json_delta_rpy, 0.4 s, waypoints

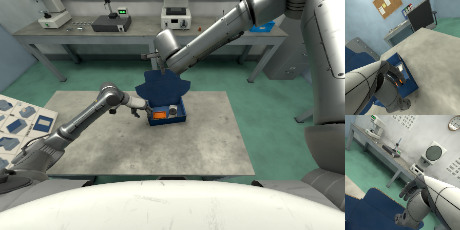R 679 58 302, 17 3 -98, 97 16 18, 44, tips 14 21 134, 25 81 135, 7 81 135, -11 44 71. L 511 179 93, 0 -2 -100, -16 99 -2, 42, tips 14 -21 134, 26 -79 135, 7 -80 135, -11 -43 71. Base. Head 0 56. Camera 124 1 677, 56 0 -83, 0 -100 0

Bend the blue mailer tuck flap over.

{"right": {"position": {"x": 2.0, "y": 0.0, "z": -28.0}, "rotation": {"roll": 0.2, "pitch": -0.3, "yaw": 0.0}, "thumb": {"thumb_x": 0.3, "thumb_y": -0.3, "thumb_z": 0.1}, "index": {"index_x": -0.1, "index_y": -0.3, "index_z": -0.3}, "middle": {"middle_x": 0.0, "middle_y": 0.1, "middle_z": 0.0}, "ring": {"ring_x": 0.0, "ring_y": 0.0, "ring_z": 0.1}}, "left": {"position": {"x": -0.6, "y": 1.9, "z": -8.5}, "rotation": {"roll": 1.0, "pitch": 0.1, "yaw": 1.0}, "grip": 0.44, "thumb": {"thumb_x": -0.3, "thumb_y": 0.1, "thumb_z": 0.0}, "index": {"index_x": 0.1, "index_y": -4.0, "index_z": 1.0}, "middle": {"middle_x": 0.0, "middle_y": -2.0, "middle_z": 0.9}, "ring": {"ring_x": 0.0, "ring_y": -0.3, "ring_z": 0.2}}, "base": {"forward": 0.1, "left": -0.4, "turn_left": 0.0}}
